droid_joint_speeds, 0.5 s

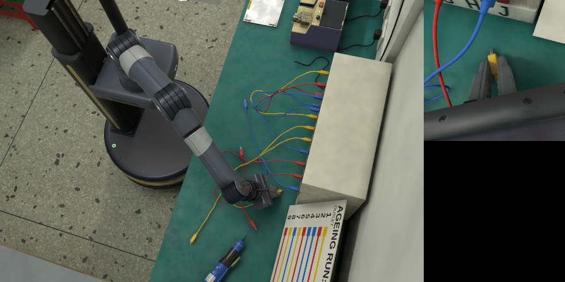R joints 37 75 37 41 61 -88, 692 -310 766, 51 34 -79, 54 -84 -1, 11. Torso joints 418. Base. Camera 754 -694 2248, -21 32 -92, 95 30 -11

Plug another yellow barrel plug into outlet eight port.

[0.02, -0.13, 0.11, -0.01, -0.01, 0.02, 1.00, 0.000, 0.000, 0.000, 0.000]
